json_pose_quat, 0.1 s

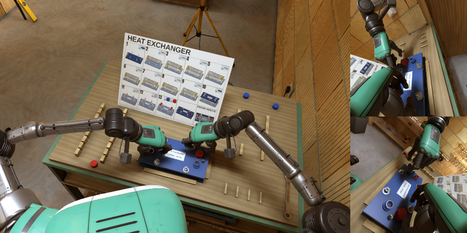R 474 -85 102, 1 -1 -100, -1 100 -1, 22, tips 17 21 107, 16 73 108, 6 43 74, -10 40 66, -21 39 59. L 408 52 120, 0 0 -100, -43 90 0, 10, tips 18 -29 106, 17 -66 108, 6 -44 74, -10 -40 66, -21 -39 59. Base. Camera 15 -86 907, 58 12 -81, 24 -97 4
{"right": {"position": [0.474, -0.085, 0.102], "rotation": [0.003, -0.007, 1.000, -0.004], "gripper": 0.022, "thumb": [0.017, 0.021, 0.107], "index": [0.016, 0.073, 0.108], "middle": [0.006, 0.043, 0.074], "ring": [-0.010, 0.040, 0.066], "little": [-0.021, 0.039, 0.059]}, "left": {"position": [0.408, 0.052, 0.120], "rotation": [0.001, -0.219, 0.976, -0.001], "gripper": 0.010, "thumb": [0.018, -0.029, 0.106], "index": [0.017, -0.066, 0.108], "middle": [0.006, -0.044, 0.074], "ring": [-0.010, -0.040, 0.066], "little": [-0.021, -0.039, 0.059]}, "base": [0.000, 0.000, 0.000]}

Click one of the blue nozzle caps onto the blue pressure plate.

{"right": {"position": [0.473, -0.086, 0.102], "rotation": [0.004, -0.007, 1.000, -0.004], "index": [0.017, 0.073, 0.108]}, "left": {"position": [0.407, 0.052, 0.121], "rotation": [0.002, -0.219, 0.976, -0.001], "index": [0.017, -0.066, 0.109], "ring": [-0.010, -0.041, 0.066], "little": [-0.021, -0.039, 0.060]}, "base": [-0.007, -0.010, 0.056]}
